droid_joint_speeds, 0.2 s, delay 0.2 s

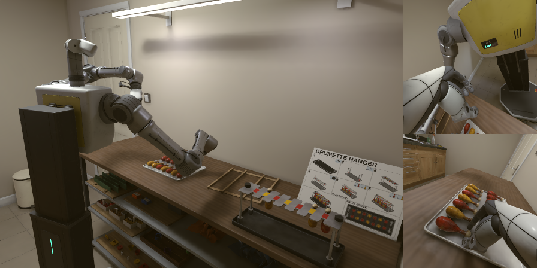R joints 20 39 -11 90 83 -92 -46, 537 -324 27, -30 10 -95, 31 95 0, 11, tips 15 32 135, 16 72 135, 7 47 80, -11 44 71. L joints 97 40 -66 122 132 -64 -45, 374 -67 388, 0 0 -100, 79 61 0, 35, tips 14 -25 134, 25 -77 136, 7 -76 135, -11 -44 71. Torso joints 874. Base. Camera -832 -964 691, 89 36 -27, 38 -92 2

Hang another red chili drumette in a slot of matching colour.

[0.00, 0.00, 0.00, -0.01, 0.00, 0.00, 0.00, 1.00, 0.001, 0.006, 0.000, 0.000, -0.008, 0.000, 0.000, 0.000, 0.000, 0.000, 0.000, 0.000, 0.00, 0.00, 0.00, 0.00, 0.00, 0.00, 0.00, 0.66, 0.000, 0.000, 0.000, 0.000, 0.000, 0.000, 0.000, 0.000, 0.000, 0.000, 0.000, 0.000, 0.000, 0.000, 0.000, 0.00]
